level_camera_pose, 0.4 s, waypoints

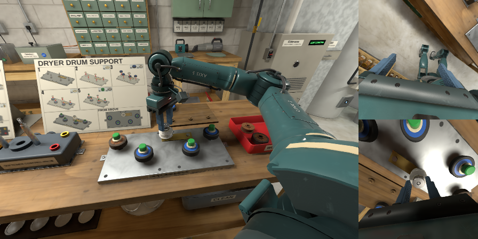R -49 300 409, 1 100 -1, -54 0 -84, 37. L -385 80 -25, 0 100 -1, 80 1 60, 110. Base. Head -37 34. Camera 382, 0 56 83, 100 0 0
R488575352501600499446500416037 L404520244500600499580501560110 B500500500 E500500

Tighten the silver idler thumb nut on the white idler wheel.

R488575352501600499527498404038 L404520244500600500580500560110
